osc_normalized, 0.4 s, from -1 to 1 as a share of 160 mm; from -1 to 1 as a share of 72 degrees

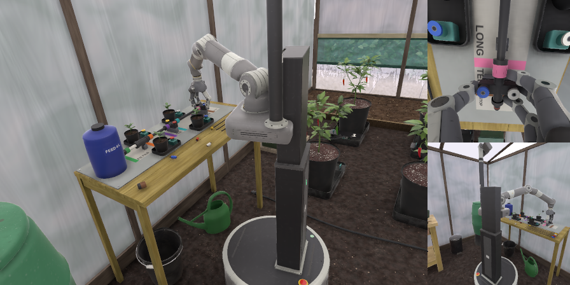R 598 -485 59, 0 -1 -100, 98 -20 0, 78, tips 0 -52 176, 30 22 178, 0 50 178, -30 21 178. Base. Camera -312 1227 794, 39 -79 -47, -91 -39 -11

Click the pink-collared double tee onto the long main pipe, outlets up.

[0.014, 0.065, 0.000, 0.000, 0.000, 0.000, 0.17, 0.000, 0.000, 0.000, 0.000, 0.000, 0.000, 0.000, 0.000, 0.000, 0.000, 0.000, 0.000, 0.000, 0.000, -0.001]
